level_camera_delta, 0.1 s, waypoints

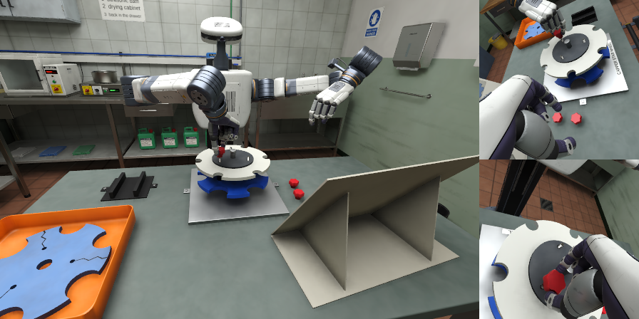R -55 262 616, -2 100 -1, 35 1 94, 17, tips 15 25 124, 15 70 125, 7 45 62, -10 43 56, -22 42 51. L 278 195 724, -9 99 15, 86 0 50, 26, tips 15 -18 124, 15 -75 126, 7 -43 74, -10 -40 66, -21 -40 59. Base. Camera 420, 1 44 90, 100 -3 0

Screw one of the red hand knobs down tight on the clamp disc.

R500506500500500500485t501516495i502484496m500500500r500500500l501499501 L501500499500500500501t500500500i500500500m500500500r500500499l499500499 B500500500
